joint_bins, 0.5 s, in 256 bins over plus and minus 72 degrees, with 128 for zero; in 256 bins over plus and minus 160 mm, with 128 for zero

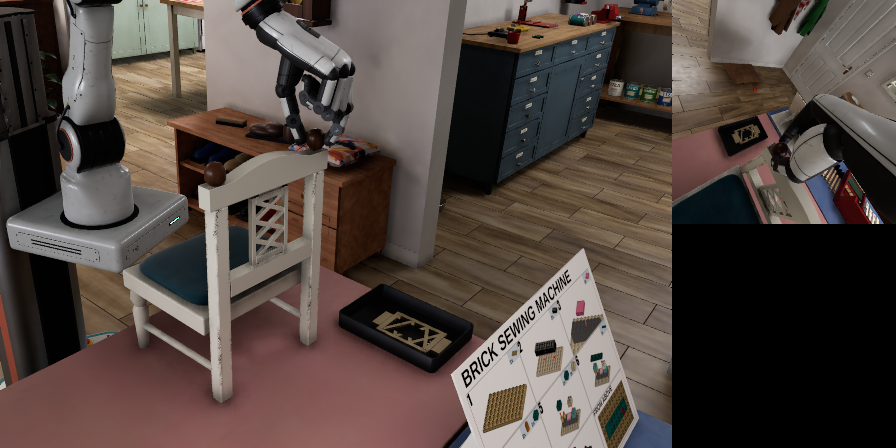R joints 27 9 78 3 76 -66, 637 -176 1146, 1 -1 -100, 98 22 1, 11, tips 22 44 176, 22 89 178, 10 64 89, -14 61 79, -31 60 72. Torso joints 410. Base. Camera 955 -1099 1460, -26 86 -44, 95 31 5

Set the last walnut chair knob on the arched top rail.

128 128 128 128 128 128 39 127 112 131 126 144 132 128 128 130 128 127 130 128 127 130 128 128 128 128
